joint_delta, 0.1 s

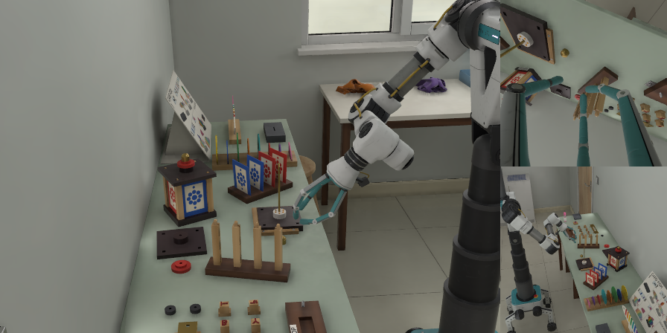R joints 42 12 -86 108 4 -103 4, 528 64 141, 62 -12 -78, 18 98 -1, 38, tips 0 -54 199, 10 5 200, -10 5 200. Torso joints 501. Base. Camera 708 1389 872, -4 -92 -40, -100 5 -3

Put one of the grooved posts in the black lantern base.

R523404503406497483515499t500500500i500500500m500500500 B500500500
